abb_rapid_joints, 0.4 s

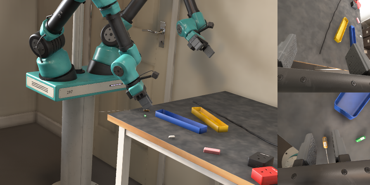R joints -14 45 122 -3 -12 148, 590 -67 33, 41 42 -81, 71 -70 0, 32. L joints 26 13 128 126 32 40, 534 340 224, 88 -20 -42, 0 -91 42, 94. Camera 1926 -1364 616, -70 65 -28, 66 74 7
T_ROB_R: MoveAbsJ [-14.3,44.5,121.6,-3.2,-11.6,147.6], vmax, fine, tool0;
T_ROB_R: g_MoveTo 31.7;
T_ROB_L: MoveAbsJ [26.3,13.3,128.0,126.4,32.0,39.8], vmax, fine, tool0;
T_ROB_L: g_MoveTo 94.0;

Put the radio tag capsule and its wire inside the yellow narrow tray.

T_ROB_R: MoveAbsJ [-13.9,45.8,121.5,-3.0,-12.7,147.2], vmax, fine, tool0;
T_ROB_R: g_MoveTo 19.6;
